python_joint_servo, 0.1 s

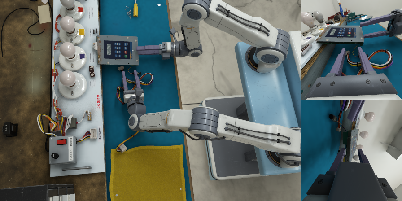R joints 24 64 131 -22 -103 -103, 770 -303 935, 100 -4 -2, 3 13 99, 43. L joints -17 74 66 98 64 33, 821 -206 916, 10 -96 -25, -99 -6 -14, 40. Torso joints 720. Camera 797 260 2021, -5 -29 -96, -100 9 2
right.servo_j([0.411, 1.118, 2.287, -0.379, -1.791, -1.798])
right.gripper.move(0.043)
left.servo_j([-0.294, 1.289, 1.152, 1.708, 1.125, 0.580])
left.gripper.move(0.040)
torso.move(0.720)

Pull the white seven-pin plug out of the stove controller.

right.servo_j([0.403, 1.099, 2.289, -0.367, -1.750, -1.791])
right.gripper.move(0.050)
left.servo_j([-0.245, 1.166, 1.329, 1.707, 1.184, 0.531])
